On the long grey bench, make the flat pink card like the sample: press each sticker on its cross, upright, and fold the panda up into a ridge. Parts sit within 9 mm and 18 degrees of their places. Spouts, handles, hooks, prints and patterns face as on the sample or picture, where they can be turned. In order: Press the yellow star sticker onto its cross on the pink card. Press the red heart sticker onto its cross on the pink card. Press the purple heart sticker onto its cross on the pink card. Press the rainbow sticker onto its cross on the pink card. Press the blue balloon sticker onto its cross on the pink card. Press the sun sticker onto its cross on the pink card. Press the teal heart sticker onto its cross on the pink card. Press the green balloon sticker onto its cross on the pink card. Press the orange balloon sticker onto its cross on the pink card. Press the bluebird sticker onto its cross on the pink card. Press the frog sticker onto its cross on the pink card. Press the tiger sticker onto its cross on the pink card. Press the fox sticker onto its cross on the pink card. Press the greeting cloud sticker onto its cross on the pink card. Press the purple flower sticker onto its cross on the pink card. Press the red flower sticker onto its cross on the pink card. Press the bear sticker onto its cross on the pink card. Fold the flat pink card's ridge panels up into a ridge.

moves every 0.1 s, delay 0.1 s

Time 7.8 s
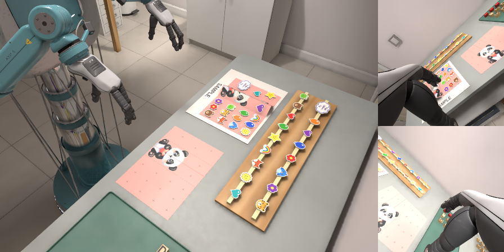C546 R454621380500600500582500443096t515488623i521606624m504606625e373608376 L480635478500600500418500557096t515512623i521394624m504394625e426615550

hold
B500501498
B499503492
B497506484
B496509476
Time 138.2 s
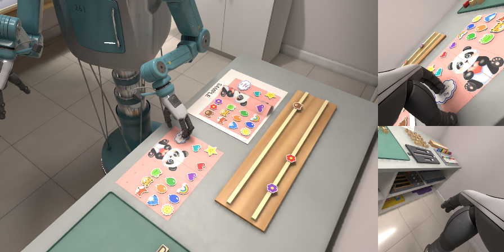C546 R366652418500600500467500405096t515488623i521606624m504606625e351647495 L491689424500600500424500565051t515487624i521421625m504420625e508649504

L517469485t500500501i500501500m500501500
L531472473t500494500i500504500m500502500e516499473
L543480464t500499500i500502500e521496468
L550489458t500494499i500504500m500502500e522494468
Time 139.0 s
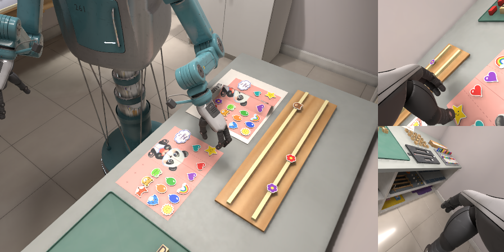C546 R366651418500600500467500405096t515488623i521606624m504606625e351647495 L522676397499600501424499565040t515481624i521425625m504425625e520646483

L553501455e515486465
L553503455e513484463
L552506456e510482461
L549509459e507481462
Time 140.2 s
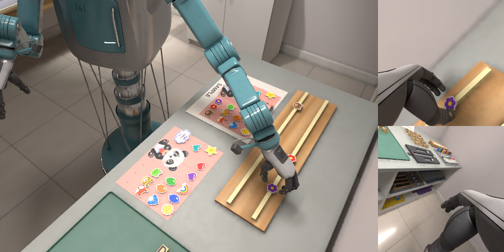C546 R366652418500600500467500405096t515488623i521606624m504606625e351647495 L562681363500600500423500564041t515481624i521425625m504425625e528631450

L500507500
L499512501500499500500
L499513501
L500510500
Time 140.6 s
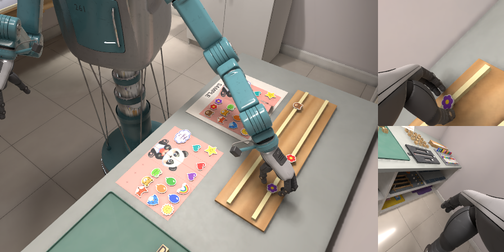C546 R366652418500600500467500405096t515488623i521606624m504606625e351647495 L562684363500600500423500563041t515481624i521425625m504425625e527632450

L500506500
hold
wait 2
Lt500495500i500505500m500504500
hold
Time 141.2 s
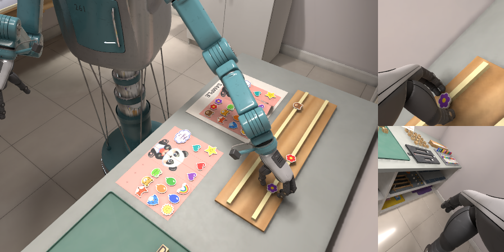C546 R366652418500600500467500405096t515488623i521606624m504606625e351647495 L562687363500600500422500563041t515481624i521425625m504425625e526632450

Li500505500m500504500
Lt500496500i500505500m500504500
Lt500497500i500505500m500504500
Lt500496500i500505500m500504500
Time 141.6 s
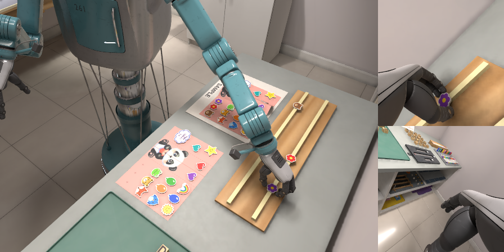C546 R366652418500600500467500405096t515488623i521606624m504606625e351647495 L562687363500600500422500563030t515476624i521431625m504430625e526632450

Lt500501500i500501500m500504500
Lm500504501
Lt500498499i500503499m500499500
Lt500493499i500505499m500500499
Lt500495499
L500499500
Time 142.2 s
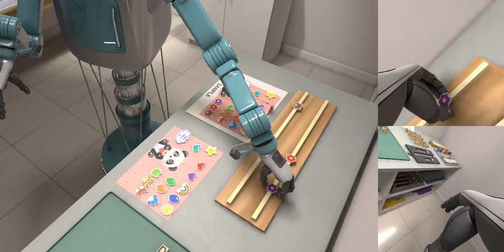C546 R366652418500600500467500405096t515488623i521606624m504606625e351647495 L562687363500600500423500563026t515475624i521434626m504433625e526632450

L500496500
L500492500
L495486502
L486481504
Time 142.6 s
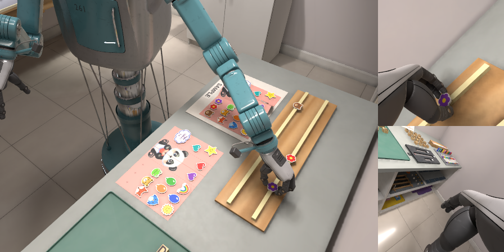C546 R366652418500600500467500405096t515488623i521606624m504606625e351647495 L561684363500600500422500563026t515475624i522434626m504434625e527632450

L471480507
L456483511
L445489515t501495499
L439496516i499504499
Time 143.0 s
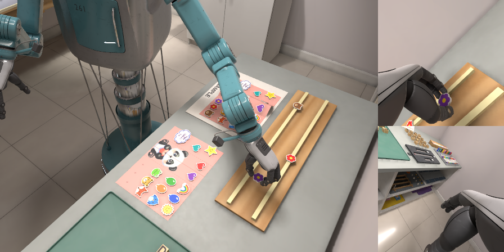C546 R366652418500600500467500405096t515488623i521606624m504606625e351647495 L547676367500600500423501563026t515475624i522434626m504434625e526635455

L437500516t501494499i499505499e481517511
L436501517e480515508
L436500517
L436500516
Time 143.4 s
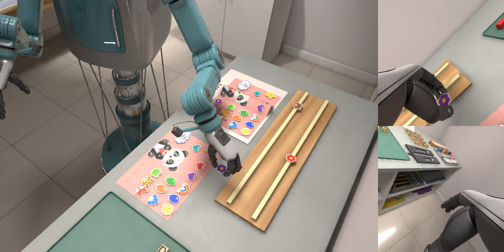C546 R366652418500600500467500405096t515488623i521606624m504606625e351647495 L521676374500600500422501563026t515474624i521434626m504434625e518643460

L437500516
L437501516
L437504516
L437511516e468509502
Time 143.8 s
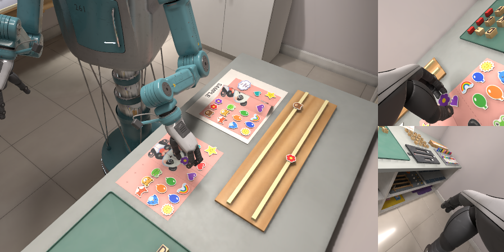C546 R366652418500600500467500405096t515488623i521606624m504606625e351647495 L494676381500600500422501563026t515474624i521434626m504434625e506649461

L440519515e469507504
L446527514e469507507
L456528512e474505508
L469523508
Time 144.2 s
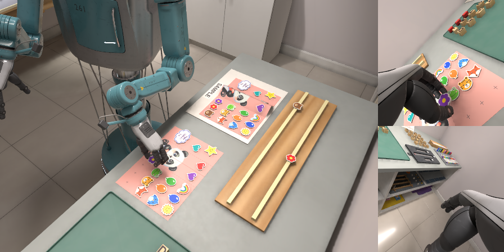C546 R366652418500600500467500405096t515488623i521606624m504606625e351647495 L470685388500600500422500563026t515474624i521434626m504434625e492652463

L482515504
L493507502
hold
hold
